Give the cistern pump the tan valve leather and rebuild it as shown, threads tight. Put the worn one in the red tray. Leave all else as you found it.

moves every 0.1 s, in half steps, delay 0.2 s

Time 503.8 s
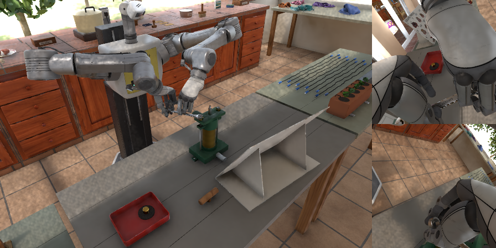C535 R477645477516599493542500591006t517539634i525561635m507561635r489543571e376580455 L493640470481598503535503594009t517468622i518431624m507453580r489457571e551585571

R515498535498528500500 L508498521500528500500
R519498543500532500500 L510496523500532500500
R519496537500526498500t500502500 L510498519500528500500
R512496523500514498500
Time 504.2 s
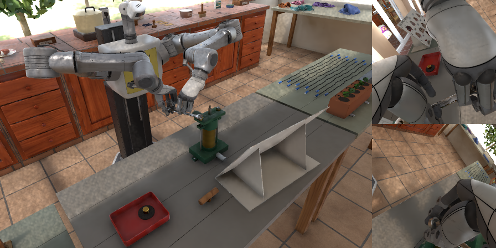C535 R478645480514599491551500586006t517539634i525561635m507561635r489543571e376578456 L494640472482598505544504590009t517468622i518431624m507453580r489457571e552588572

hold
Rt501503499
R498500502500500500500
R502500506500504500500t501503499 L500498506500504502500
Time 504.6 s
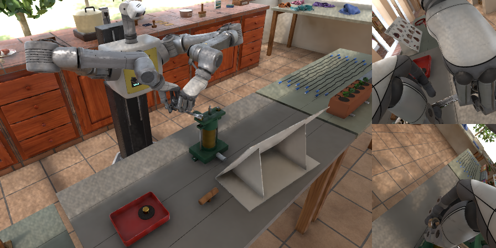C535 R481645485514599490561500579006t517539635i525561635m507561635r489543571e377574457 L495640474483598507555504583009t517468622i518431624m507453580r489457571e553592571

R513498519500516500500e515476511 L507498512500516502500
R522498530498528500500 L511498517500528500500
R529496536498532500500 L513498519500532500500
R525496532500526500500 L511498517500526500500
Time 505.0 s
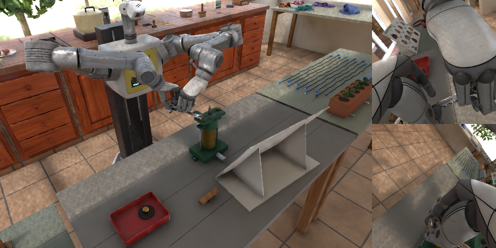C535 R481645486513599489565499576005t517540634i525561635m507561635r489543571e377572458 L496640474482598508559504581009t517468622i518431624m507453580r489457571e554593571

R516496521500514498500 L507498510500514500500
hold
hold
R498498502500500500500
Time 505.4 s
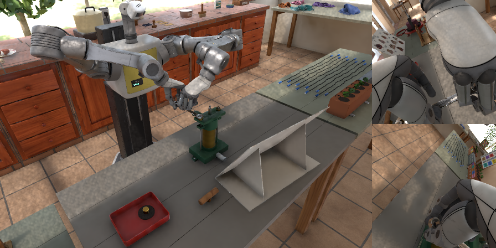C535 R486645491510599487577500563005t517540634i525561635m507561635r489543571e382564463 L498640477484598510572504569009t517468622i518431624m507453580r489457571e554598570

hold
L500498504
hold
L500498504500502500500
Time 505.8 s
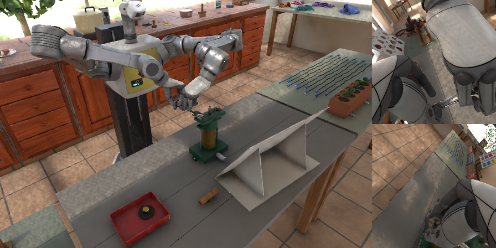C535 R486645491511599487577500563005t517540634i525561635m507561635r489543571e382564463 L498640477484598511572504569009t517468622i518431624m507453580r489457571e554598570

R509498509500506500500 L505498508500512500500e495504490
R522500520500516500500 L511498513500524500500
R530500528500518500500e546460529 L515498515500530500500
R534498529498514500500e548462528 L517500515500530500500
R524498522498508500500 L511498511500522500500
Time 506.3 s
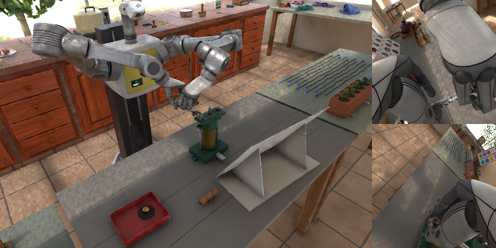C535 R488645492510599487581500559005t517540634i525561635m507561635r489543571e385562464 L499640478485598512578504563009t517468622i518431624m507453580r489457571e554598569

R511498511 L504498506
Rt501503500
R498498504500500498500
Rt501504500
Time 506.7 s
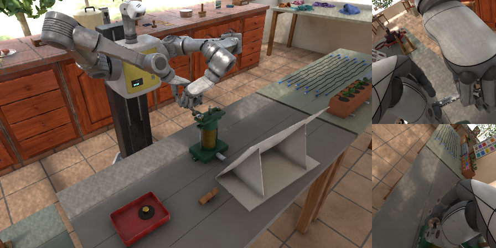C535 R493645496509599485584501554006t517539634i525561635m507561635r489543571e392556469 L502640480487598514586504550009t517468622i518431624m507453580r489457571e553601567

hold
Rt501504499
R511498507500504500500 L504498506500508500500
R525498516500510500500i501500500 L511498509500522500500
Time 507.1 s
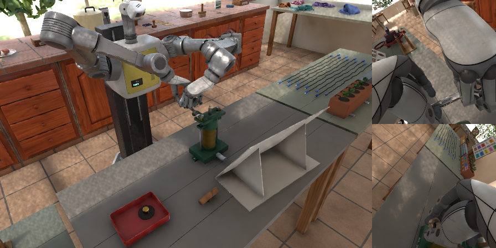C535 R493645496509598485584500553006t517539635i525561635m507561635r489543571e391556469 L502640480487598514586504550009t517468622i518431624m507453580r489457571e553601567

R536500519500512500500t501504498 L517498511500528500500
R540500519500512500500 L519500511500530500500
R529498514 L513498507500522500500
Rt501504499 L504498504
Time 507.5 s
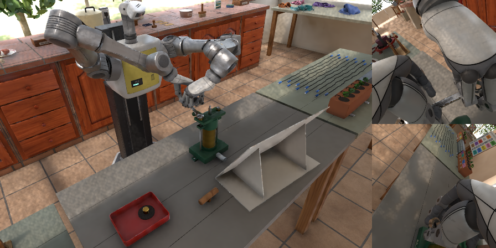C535 R497645498508599485587500549005t517540635i526561635m507561635r489543571e396555470 L504640481489598516592504539009t517468622i518431624m507453580r489457571e552603564

hold
hold
R512500505500504500500 L504498506500510498500
R527500510500508500500e533500508 L513498507500518500500
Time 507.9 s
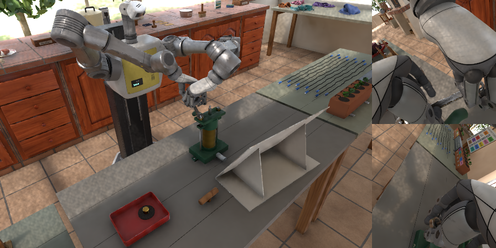C535 R501645499508599485589500546005t517540634i526561635m507561635r489543571e400555471 L505640482490598516595504530009t517468622i518431624m507453580r489457571e550604562

R533500512498510500500 L514498505500522500500
R533498508498510500500 L514500505500522500500
R521498506
L502498504500506500500
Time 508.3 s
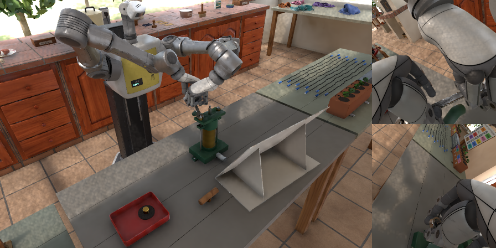C535 R505645500507599484591500542005t517540634i526561635m507561635r489543571e404555472 L508640482492598517598504521009t517468622i518431624m507453580r489457571e549604560

hold
hold
R496500502
R492500501 L498500502500498500500
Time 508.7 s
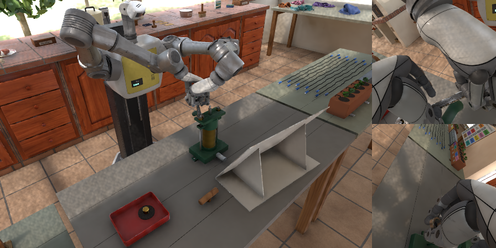C535 R508645501507598484592500539005t517540634i526561635m507561635r489543571e407555472 L509640482493598518599504514009t517468622i518431624m507453580r489457571e548605558

R490498501 L498498502
R490498501
R490500503 L498502504
R490500505 L498506504e498498498
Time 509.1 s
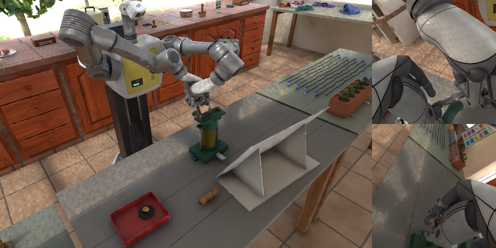C535 R507645501507598484592500540004t517541634i526561635m507561635r489543571e406555471 L509640482493598518599504515009t517468622i518431624m507453580r489457571e548605558

Rt500501500 L498510504
R496498504 L498510504
R496498504t500499500
Rt500499500 L500502504
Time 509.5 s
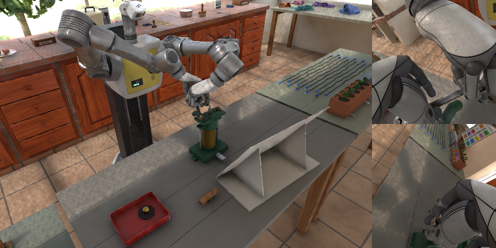C535 R505645501507598484592500540002t517543634i526561635m507561635r489543571e404556471 L508642483493598518599504515009t517468622i518431624m507453580r489457571e548604559

Rt500498500
hold
hold
Lt500497500i500503500
Lt501496500i500505500
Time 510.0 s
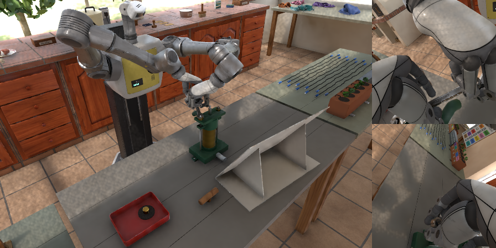C535 R505645501507598484592500540004t517541634i526561635m507561635r489543571e404556471 L508643483493598518599504515009t517468622i518431624m507453580r489457571e548605559

hold
Lt501496500i501505500
Lt501496500i501505500
Lt501496501i500500499
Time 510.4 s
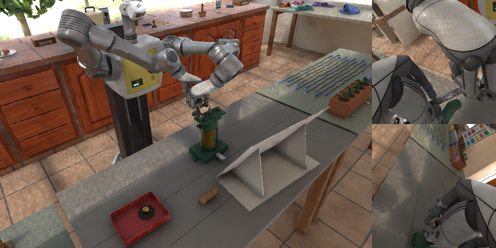C535 R505645501507598484592500540005t517540634i526561635m507561635r489543571e404556471 L508643483493598518599504515004t517464622i518435624m507453580r489457571e548605559

Lt501496501i500499500
Lt500499499i500504498m500500499
Lt500497498i501507498m500500497r500500497
Rt500500501 Lm500500496
Ri499500500 Lm500500496r500500497
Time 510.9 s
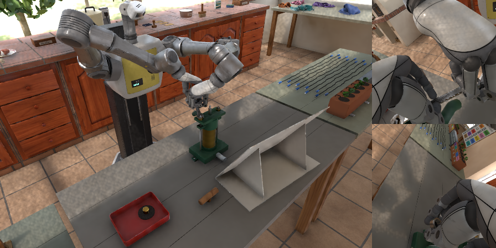C535 R505645501507598484592500540005t517540634i526561635m507561635r489543571e404556471 L508643483493598518599504515000t518460623i519436624m507453580r489457571e548605559

Lt500496498m500500497r500500497
Rm499499500 Lm500500497r500500497
Lm500500497
Lt500495498i501506498r500499498
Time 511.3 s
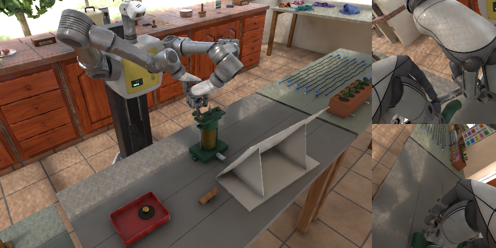C535 R505645501507598484592500540006t517540635i526561635m507562635r489543571e404556471 L508643483493598518599504515000t518461622i519438623m507453575r489456568e548605559

Rt500497499i500502500m500502499 L500498502498500506500t500494498m500499497r500499498
Rt499494499i500506500m500506499 L502498502497500518500
Ri500508499m500507499 L504496504498500522500t500494498i501507498m500500497r500499497
Ri500505500 L502496504t500494498i501507497m500499497
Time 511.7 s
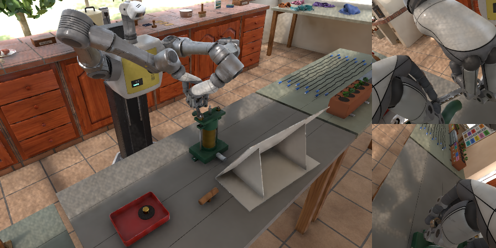C535 R505645501507598484592500540008t517539634i525563635m506563635r489543571e404556471 L508642483490598517599507515000t518461622i519438624m507453571r489456564e548606559

R496500504i500501500m501501500 L496494504498498504500t500496499i501505498
R492498507500498500500 L494494506500496500500t500497499i501504498m500499500r500499500
R495498508 L495494508500498500500t500498499i501503498m500501502r500500501
R501498512500502500500 L497496510500504500500i500503498m500501503r500500502
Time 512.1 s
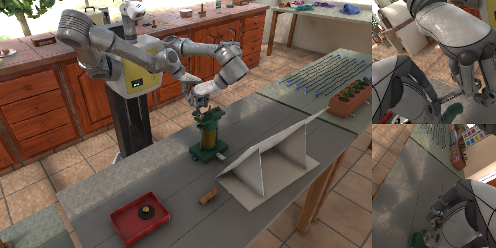C535 R505645501507598484592500540018t516534634i525568635m507568635r489543571e404556471 L508642483482597516598516515000t518461622i519438624m507452568r489455562e550609560

R501500512500502500500 L497498512t500497499m500501503r500501502
R493500511 L495498512500500500500t500497499r500501502
R489500511500498500500 L493498513
R491498513 L493496513
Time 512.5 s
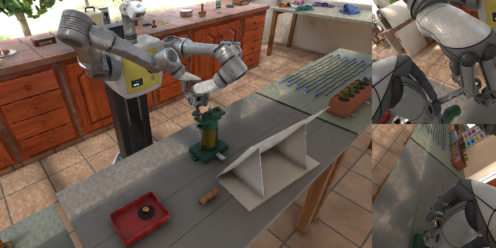C535 R505645503507598484592500540018t516534634i525568635m507568635r489543571e404556471 L508642485482597517598516514000t518461622i519438624m507453572r489455564e550609561

R497498512
L498496506t500497499m500500501
Lt500496498
R498500500 Lt500495498i501504498m500499499r500499499
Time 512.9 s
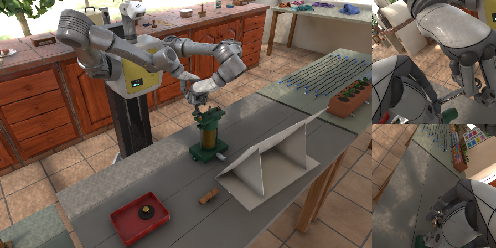C535 R503644505507599484592500540018t516534634i525568635m507568635r489543571e404556471 L507641486482597516598516515000t518461622i519438624m507453572r489455564e552609563

Lt500495498i501505498m500499498r500499498
Lt500494498i501506497m500499497
Lt500494498i501507497m500500497r500499497
R496500502 Lt500494498m500500498
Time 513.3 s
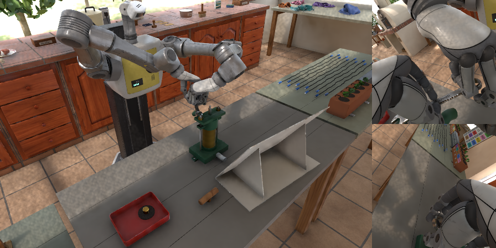C535 R503645505507599484592500540018t516534634i525568635m507568635r489543571e404556471 L507641487482597516598516515000t518461622i519438624m507452571r489455563e552609563

L496498500t500494498
Lt500494498m500499499
L498498502
Lt500494498
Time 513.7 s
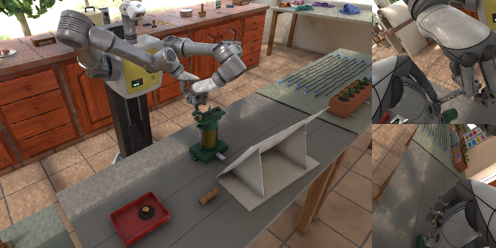C535 R503645505507599484592500540018t516534634i525568635m507568635r489543571e404556471 L507641486482597516598516515000t518461622i519438624m507452569r489454561e552609563

L498498504t500494498
R501498512 L495496510t500494498
R502498522 L493496517t500494498
R498500524 L493496519t500494498
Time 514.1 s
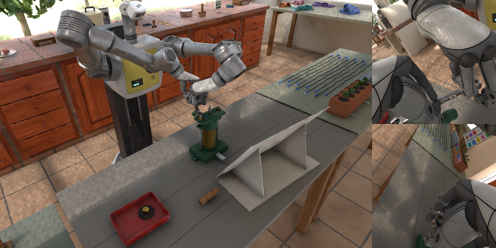C535 R503645505507599484592500540018t516534634i525568635m507568635r489543571e404556471 L507641487482597516598516515000t518461622i519438624m507451568r489454561e552609563

R493500519 L493498517t500494498
R485498507500498498500 L489498509500494500500t500494498
R478498500500496498500 L486498501500488500500t500494498
R471498494500494500500 L482498497500484500500t499494498e505492508
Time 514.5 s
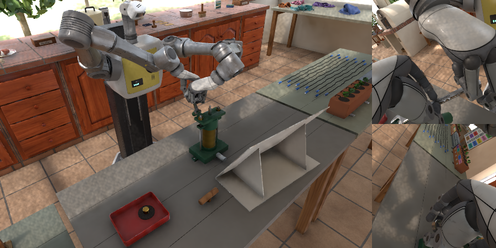C535 R503645509507598484592500540018t516534634i525568635m507568635r489543571e405556471 L505641490482597516598516515000t518461622i519438624m507451568r489454561e554609566

R467500492500492502500 L482498495500482500500t499494498
R465498491500490500500 L482496495500478500500t499494498
R463500489500490500500e468490500 L479496494500476500500t499494498
R461500485500490500500 L477498492498474502500t499494498
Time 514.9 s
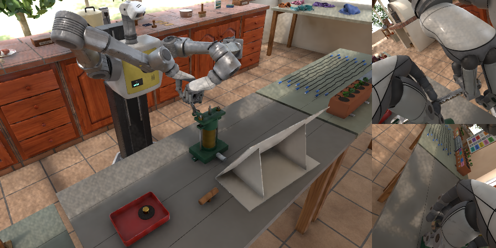C535 R497645507508598484589500545018t516534634i525568635m507568635r489543571e400556470 L502641489480597514595515527000t518461622i519438624m507451568r489454561e555608568

R461498483500490500500 L477498492498472502500t499494498
R460500481500490502500 L477498490498472500500t499494498
R460500479500488502500 L477496488498470500500t499494498
R462498475500488500500 L477498488500470500500t499494498
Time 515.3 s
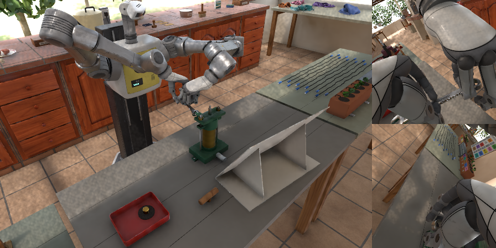C535 R489645504510598485586499551018t516534634i525568635m507568635r489543571e391555470 L497641486477597510588516544000t518461622i519438624m507451568r489454561e557606572

R462498473500488500500 L479498486500470500500t499494498
R463500469498484502500 L479498482498470500500t499494498e499472508
R465500467498478502500 L481498481498468500500t499494498
R467500466500472502500 L483498483498468500500t499494498
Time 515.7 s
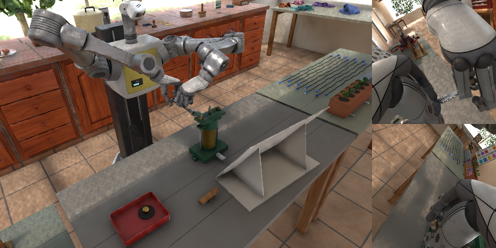C535 R481645498511598486581499559018t516534634i525568635m507568635r489543571e382555470 L493641483476597506577515562000t518461622i519438624m507451568r489454561e558602574

R469500466500470502500 L485498483498470500500t499494498
R473498464500470502500e478550474 L487498481498472500500t499494498
R477498464500472502500 L488498481500472500500t499494498
R479498465500474502500 L491498483500472500500t499494498
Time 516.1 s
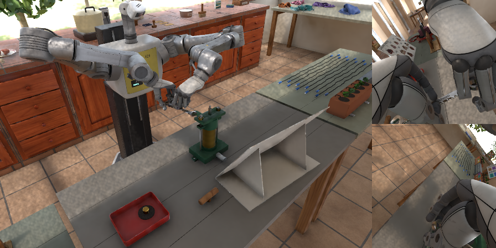C535 R475645490513598488568499573018t516534634i525568635m507568635r489543571e372566463 L489641478475597500562516577000t518461622i519438624m507451568r489454561e557595576

R483498467500474500500 L491496485498474498500t499494498
R488498469498476500500 L493498485498478498500t499494498e483464493
R490498471498480502500 L495498486498480500500t499494498
R492500475498482502500 L497498488500482500500t499494498
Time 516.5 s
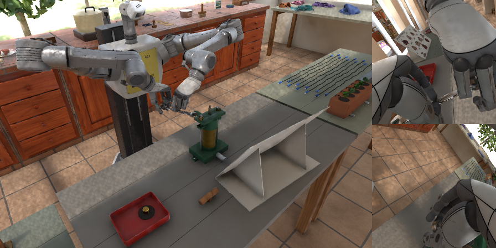C535 R471645483516598491553499585018t516534634i525568635m507568635r489543571e368573459 L487641474476597496546515587000t518461622i519438624m507451568r489454561e554588575

R494500478500486502500 L499498490500484500500t499494498
R499498488500492500500 L500498494498490500500t499494498
Lt499494498
Lt499494498
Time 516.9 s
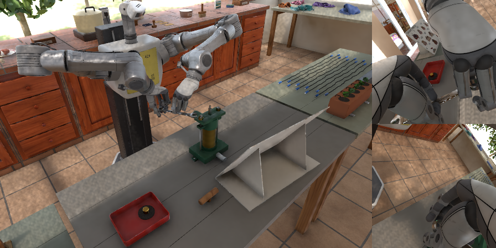C535 R469645478516598493542499591018t516534634i525568635m507568635r489543571e368577457 L487641471476597493535515592000t518461622i519438624m507451568r489454561e551583574

Lt499494498
Lt499495498
Lt499495498
Lt499494498
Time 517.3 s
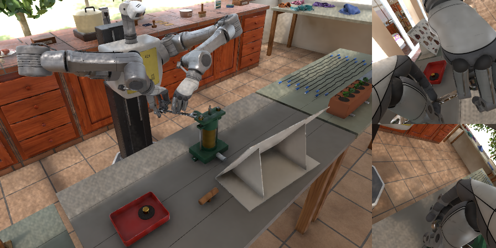C535 R469645478516598493542500591018t516534634i525568635m507568635r489543571e369577457 L487641471476597492535516592000t518461622i519438624m507451568r489454561e551582574

L500498504t499494498
Lt499495498i502507496
Lt499495498
Lt498495498
Lt499495498
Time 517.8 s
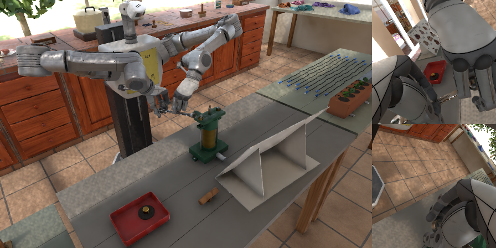C535 R469645478516598493542500591018t516534634i525568635m507568635r489543571e369577457 L487641471476597492535516592000t518461622i519438624m507451568r489454561e551583574

R502498500500498502500 L502498502500496500500t499494498
R506498496500494502500 L504498502498492500500t499494498
R506498496500494500500 L504498502496488500500t499494498
L504498502496486500500t499494498e502500504
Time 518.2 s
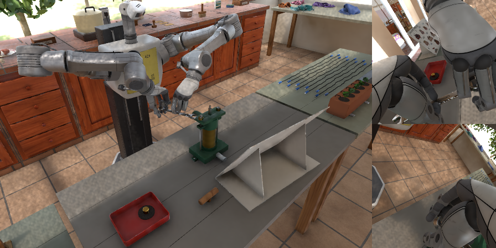C535 R469645477516599493542500591018t516534634i525568635m507568635r489543571e369577457 L487641471476597492534516593000t518461622i520438624m507451568r489454561e551582574

R500498502 L502498504496488500500t499494498
Lt499494498
Lt499494498
Lt499495498
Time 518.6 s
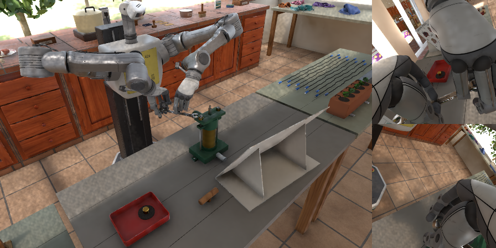C535 R470645476516599494539500592018t516534634i525568635m507568635r489543571e370578457 L488641470477597488525518595000t518461622i520438624m507451568r489454561e552582576

Lt499495498
R500498504498500500500 L500498502496502502500t499494498
R502498504 L502498500490502507500t499494498
R506498504 L508498501490502507500t499494498e513520509
R510498503 L512498503494500504500t499494498e507508508
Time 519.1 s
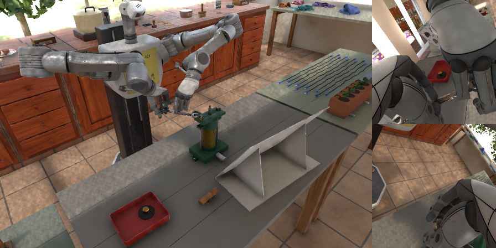C535 R470645476516599493539500592018t516534634i525568635m507568635r489543571e370578457 L488641470477596486525520595000t518461621i520438624m507451568r489454561e553583576

R508498503 L510498503t499494498
R504498502 L504502502t499494498
R502498502 L502502502t499494498
R504500502 L502500500500496500500t499494498
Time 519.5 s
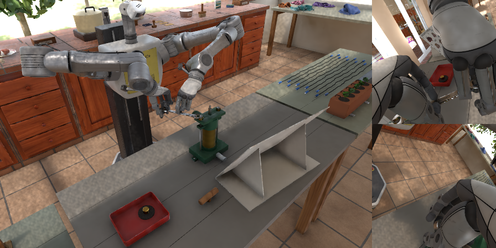C535 R472645476516599493539500592018t516534634i525568635m507568635r489543571e372578456 L490641470473595482525524594000t518461622i520438624m507451568r489454561e555586578

L504498502500498500500t499494498
R502498502 L504500506500506500500t499494498
R502496504 L505498508498508500500t499494498
R502498504 L502496504498502500500t499494498
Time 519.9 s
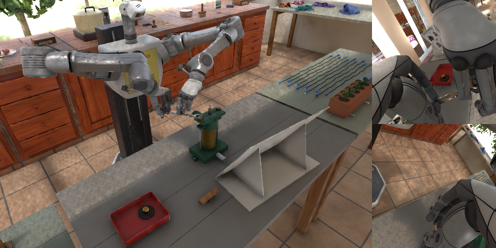C535 R473645476516599493539500592018t516534634i525568635m507568635r489543571e373578456 L491642469473595482523524594000t518461622i520438624m507451568r489454561e555586578

L500498502500496500500t499494498
Lt499494498
R500498502 Lt499494498
Lt499494498
